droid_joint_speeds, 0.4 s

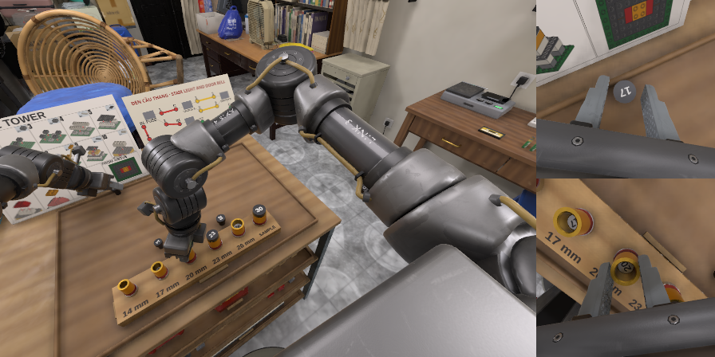R joints 100 3 -108 108 -61 -4 -45, 446 23 80, 10 18 -98, 87 -50 0, 29. L joints 86 9 -119 31 -35 21 -80, 817 196 48, 47 -27 -84, -50 -87 0, 37. Torso joints 706. Base. Camera 122 -38 595, 63 -33 -71, -46 -89 0

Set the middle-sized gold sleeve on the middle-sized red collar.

[-0.02, 0.00, -0.01, -0.01, 0.01, -0.02, -0.01, 1.00, -0.02, -0.02, -0.01, -0.04, 0.01, 0.02, 0.00, 0.66, 0.000, 0.000, 0.000, 0.000]
